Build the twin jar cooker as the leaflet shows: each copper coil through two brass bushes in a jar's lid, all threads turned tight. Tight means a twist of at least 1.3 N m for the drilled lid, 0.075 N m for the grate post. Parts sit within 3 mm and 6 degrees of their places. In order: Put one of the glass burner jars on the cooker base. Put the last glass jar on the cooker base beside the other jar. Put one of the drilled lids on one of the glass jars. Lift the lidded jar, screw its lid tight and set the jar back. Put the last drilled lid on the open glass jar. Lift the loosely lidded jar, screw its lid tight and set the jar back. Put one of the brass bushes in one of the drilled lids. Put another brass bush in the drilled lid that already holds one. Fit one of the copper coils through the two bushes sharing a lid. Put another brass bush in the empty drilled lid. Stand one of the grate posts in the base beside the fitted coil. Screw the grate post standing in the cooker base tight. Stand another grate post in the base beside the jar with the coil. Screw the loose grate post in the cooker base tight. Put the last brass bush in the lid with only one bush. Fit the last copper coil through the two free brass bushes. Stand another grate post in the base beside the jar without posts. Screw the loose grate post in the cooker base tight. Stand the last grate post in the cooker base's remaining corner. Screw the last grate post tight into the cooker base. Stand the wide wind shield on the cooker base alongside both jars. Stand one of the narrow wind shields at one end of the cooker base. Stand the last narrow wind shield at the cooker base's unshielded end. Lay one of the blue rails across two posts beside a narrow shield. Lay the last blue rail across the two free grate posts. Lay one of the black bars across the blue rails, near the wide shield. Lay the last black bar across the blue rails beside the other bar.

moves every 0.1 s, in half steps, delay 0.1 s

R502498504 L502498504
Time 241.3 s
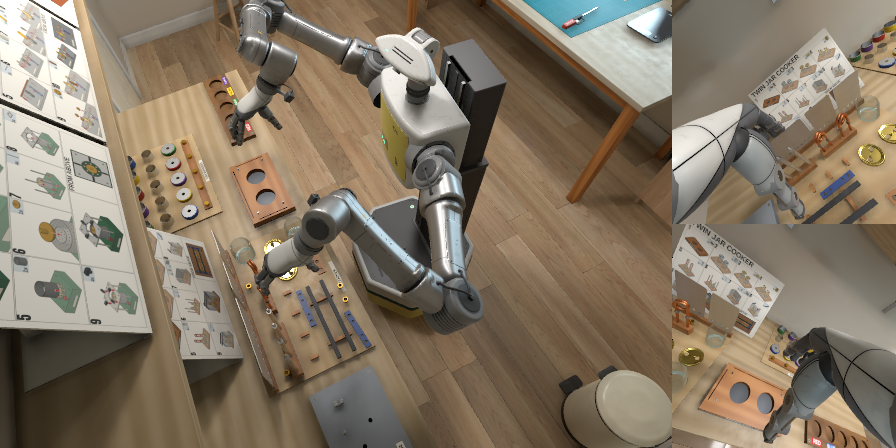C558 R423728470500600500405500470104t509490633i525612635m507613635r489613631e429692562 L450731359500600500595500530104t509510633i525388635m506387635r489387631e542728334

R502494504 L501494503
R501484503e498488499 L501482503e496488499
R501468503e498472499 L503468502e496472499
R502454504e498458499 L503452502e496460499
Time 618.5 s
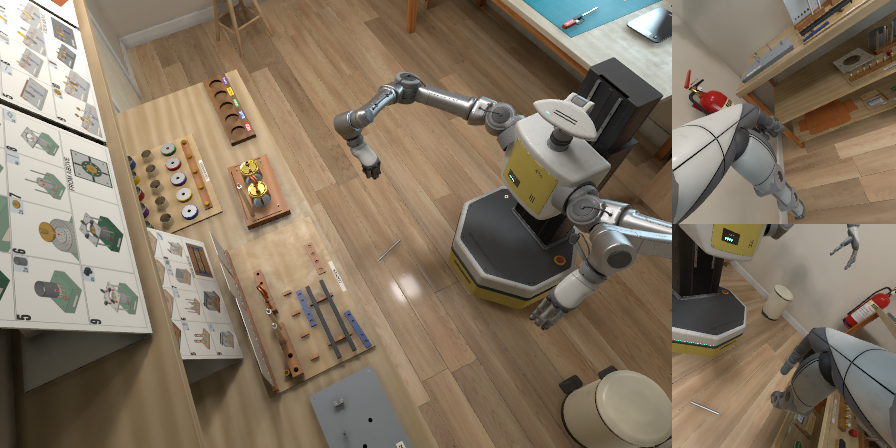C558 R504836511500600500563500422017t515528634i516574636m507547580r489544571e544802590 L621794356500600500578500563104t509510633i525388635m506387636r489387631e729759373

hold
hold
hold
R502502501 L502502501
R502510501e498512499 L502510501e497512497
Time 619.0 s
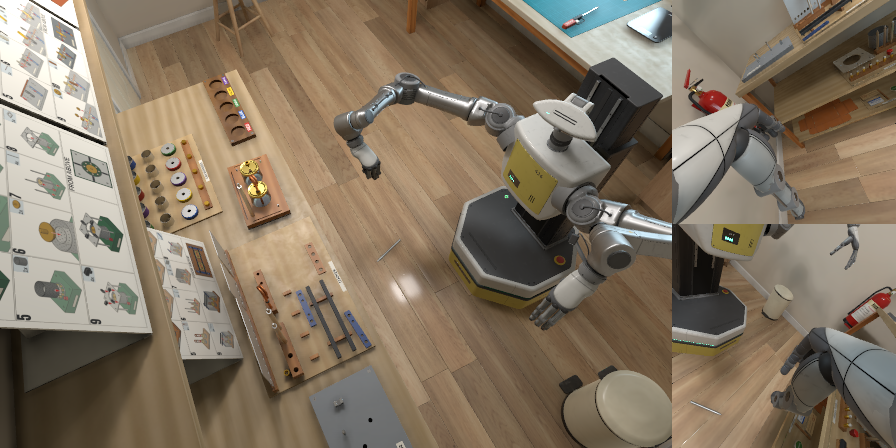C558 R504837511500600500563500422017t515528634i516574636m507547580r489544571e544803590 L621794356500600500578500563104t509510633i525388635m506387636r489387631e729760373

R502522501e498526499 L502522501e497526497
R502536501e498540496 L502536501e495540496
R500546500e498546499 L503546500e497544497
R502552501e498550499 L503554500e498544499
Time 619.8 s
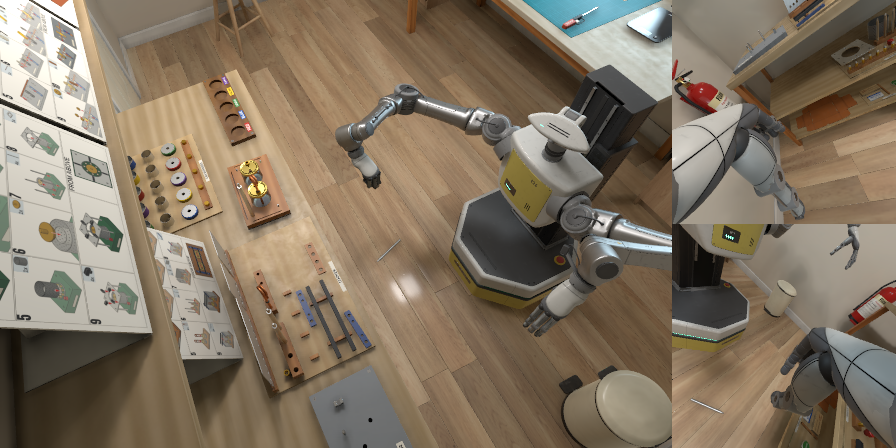C558 R504854511500600500563500422017t515528634i516574636m507547580r489544571e544819590 L621811356500600500578500563104t509510633i525388635m506387636r489387631e729775373

R502544501e498546499 L502544501e497546497
R502542501e498546499 L502544501e497548497
R502542501e498546499 L503542500e495548496
R502542501e498546499 L503542500e497548495
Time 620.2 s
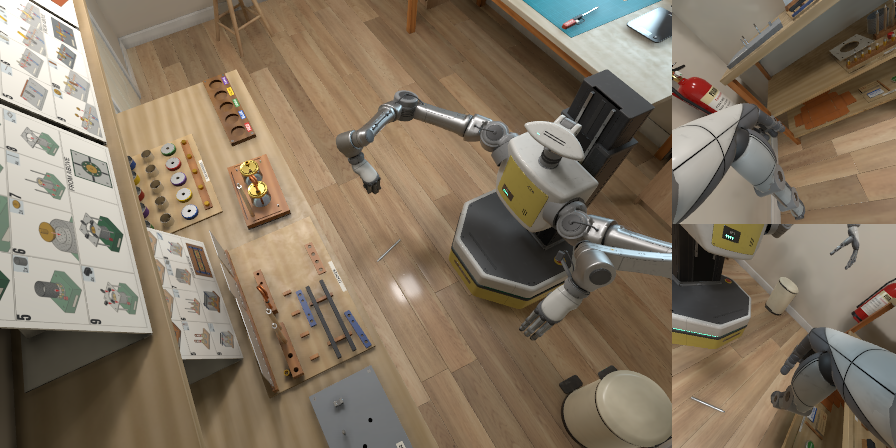C558 R504862511500600500563500422017t515528634i516574636m507547580r489544571e544826590 L621820356500600500578500563104t509510633i525388635m506387636r489387631e729782374

R502542501e498546499 L502544501e497544497
R500542500e498546496 L502544501e497544497
R500540500e498544496 L502538501e495546496
R502530501e498540496 L500528500e494548492
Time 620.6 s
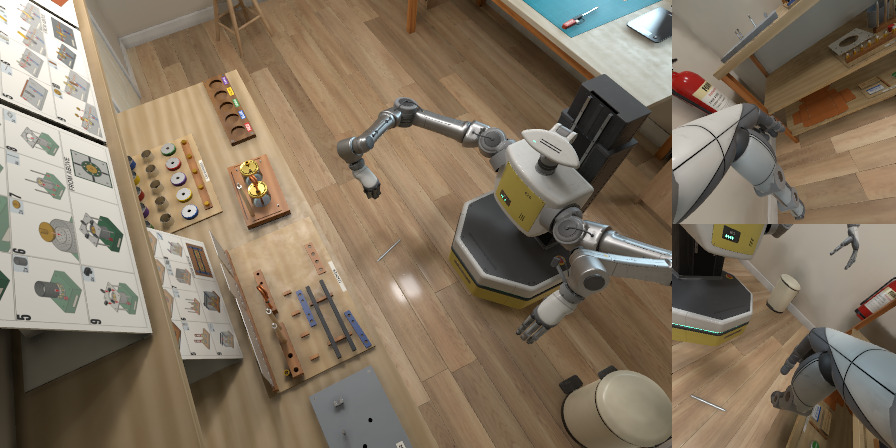C558 R504872511500600500563500422017t515528634i516574636m507547580r489544571e544837590 L621830356500600500578500563104t509510633i525388635m506387636r489387631e729794373

R502516501 L502516501e495532493
hold
hold
hold
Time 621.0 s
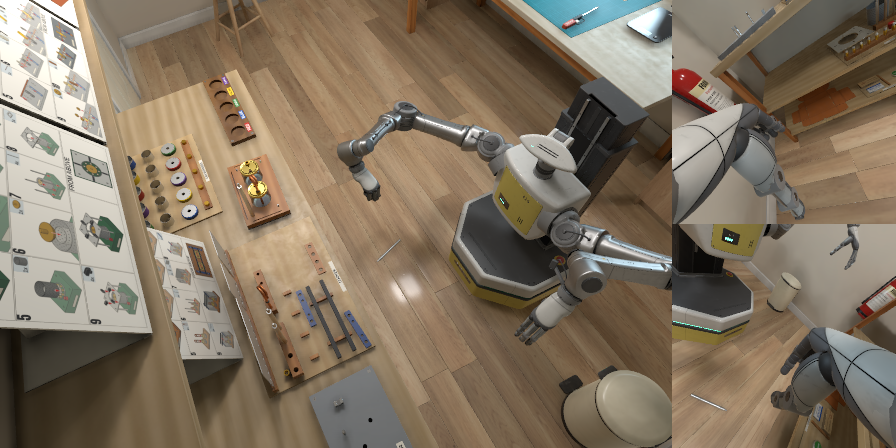C558 R504874511500600500563500422017t515528634i516574636m507547580r489544571e544840590 L621831356500600500578500563104t509510633i525388635m506387636r489387631e729798373

hold
hold
R504522498
R507548498
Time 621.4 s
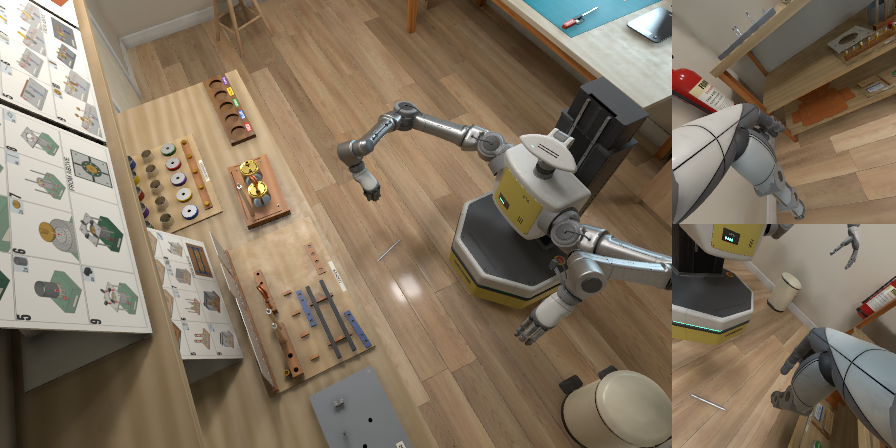C558 R504875511500600500563500422017t515528634i516574636m507547580r489544571e544841590 L621832356500600500578500563104t509510633i525388635m506387636r489387631e729798373

R508578497500498500500
R511596496
R512610495500498500500e505548507
R512612495500498500500e505546504
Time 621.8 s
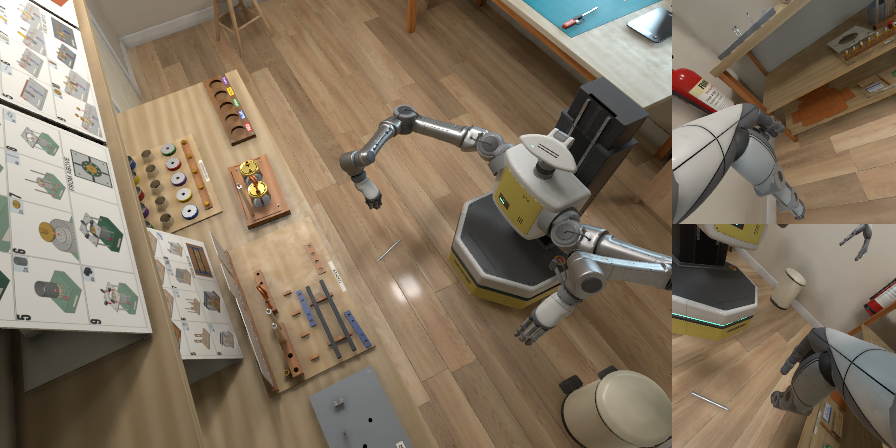C558 R506894510500600500564500423017t515528634i516574636m507547580r489544571e544850591 L621832356500600500578500563104t509510633i525388635m506387636r489387631e729798373

R512612495499496502500e504550501
R511612496e506554500
R511614496499498502500e505554497
R512612495500498500500
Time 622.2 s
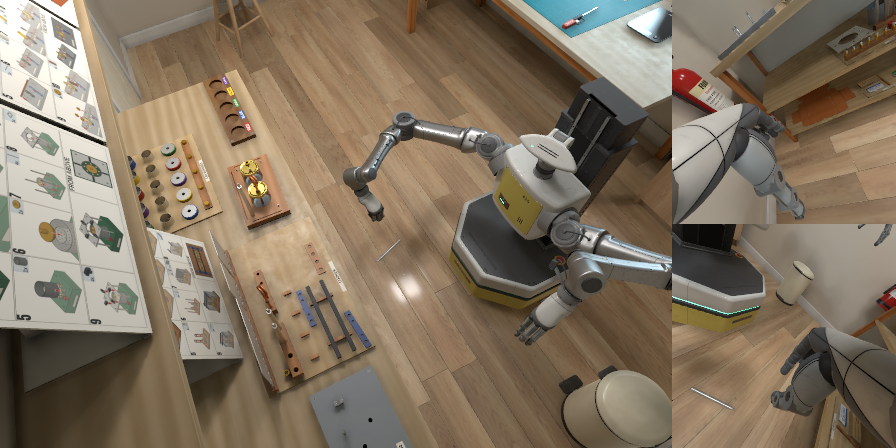C558 R508915509500600500565500424017t515528634i516574636m507547580r489544571e545857591 L621832356500600500578500563104t509510633i525388635m506387636r489387631e729798373

R512614495
R512612495499498502500
R512612495499496502500
R512612495
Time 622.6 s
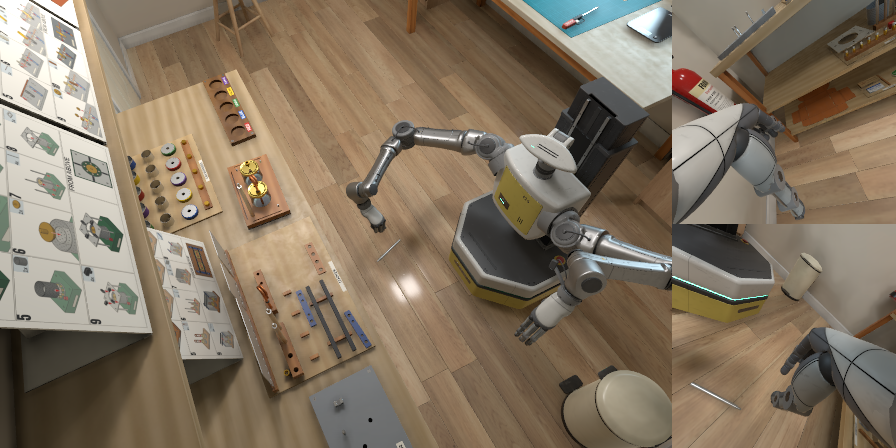C558 R510939508501600500567499425017t515528634i516574636m507547580r489544571e546869589 L621832356500600500578500563104t509510633i525388635m506387636r489387631e729798373

R513614498502498501500e507556474
R513614498500498503500e508554473
R510608495500498503500e509556468
R510604495e510556467
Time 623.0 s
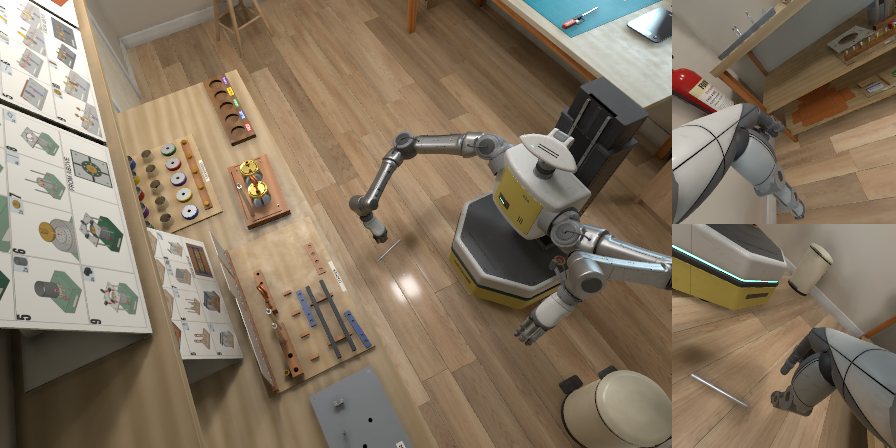C558 R513962508501600500568500427017t515528634i516574636m507547580r489544571e548881584 L621832356500600500578500563104t509510633i525388635m506387636r489387631e729797373

R508596497
R507588498
R503578500500498503500
R503574500
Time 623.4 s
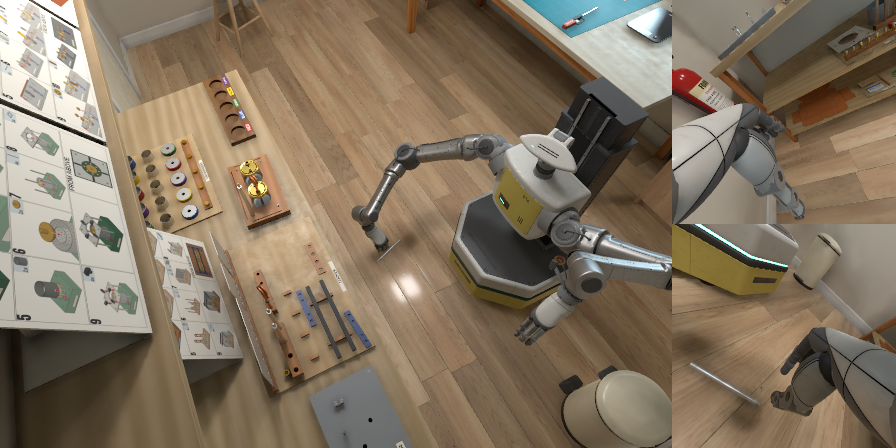C558 R514984507500600500569500427017t515528634i516574636m507547580r489544571e550895575 L621832356500600500578500563104t509510633i525388635m506387636r489387631e729798373

R500572500
R500568500
R500558500
R501544498
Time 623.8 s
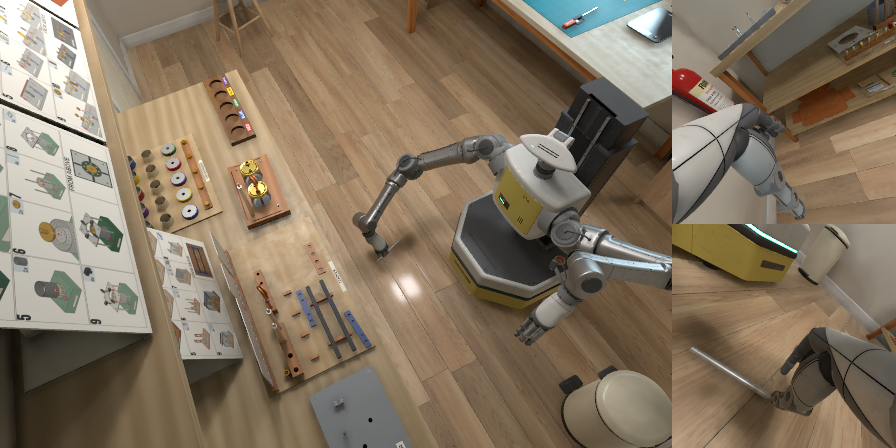C558 R514998507500600500569500428017t515528634i516574636m507547580r489544571e553902566 L621832356500600500578500563104t509510633i525388635m506387636r489387631e729798373

R501524498
hold
hold
hold
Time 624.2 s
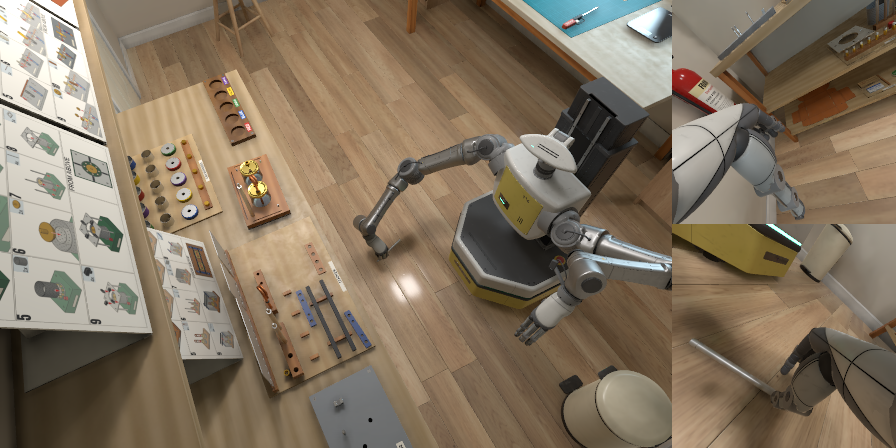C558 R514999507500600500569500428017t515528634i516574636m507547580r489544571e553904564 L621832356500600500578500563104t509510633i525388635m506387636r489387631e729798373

hold
hold
R499498502
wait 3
R501510498
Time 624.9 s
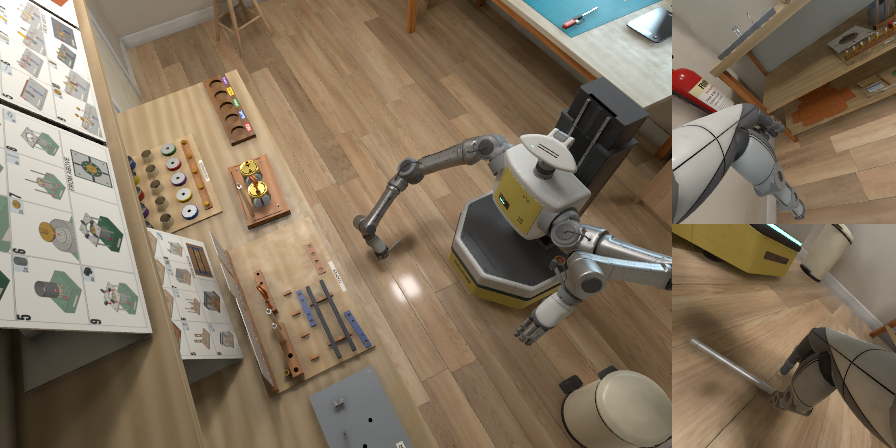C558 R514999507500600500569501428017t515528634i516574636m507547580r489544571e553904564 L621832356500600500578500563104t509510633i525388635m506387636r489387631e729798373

R503522500498500499500
R503528500
R503526500
R500524500
